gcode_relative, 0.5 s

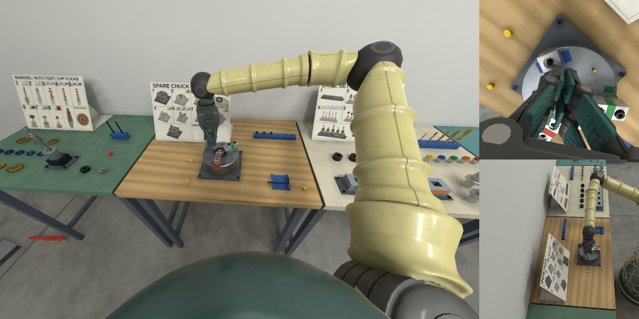R 697 -47 990, 1 1 -100, 3 -100 0, 3. Base. Head -15 45. Camera 129 -21 1426, 68 -18 -71, -26 -97 0

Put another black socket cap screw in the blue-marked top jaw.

G91 G1 X-1.1 Y0.2 Z0.0 A-0.5 B0.1 C-17.5 S0.0
